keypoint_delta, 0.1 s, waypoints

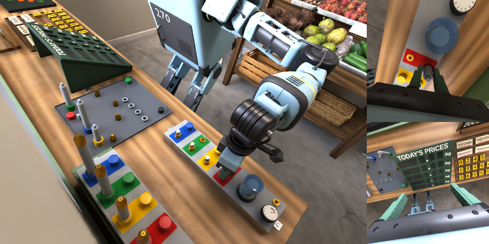R -381 201 837, 0 100 0, -69 0 72, 110. L 182 504 291, 0 100 0, -57 1 -82, 27. Base. Camera 575, 9 73 67, 99 -12 0

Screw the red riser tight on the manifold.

R500500500500500500500500500 L500500500538500493463501507 B499500500
